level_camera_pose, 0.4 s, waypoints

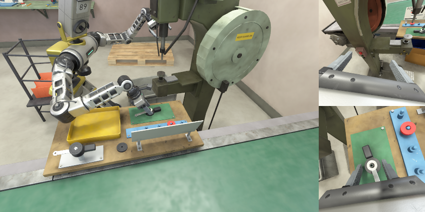R -31 592 663, 52 85 13, 25 0 -97, 56. L 46 364 1240, 64 48 -60, -76 42 -49, 110. Base. Camera 1426, 3 65 76, 100 -4 0
R492648416552585513525500403056 L511591560564548440424542451110 B500500500

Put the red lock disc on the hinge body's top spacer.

R494643414551585513524501403056 L512591560564548440423542451110
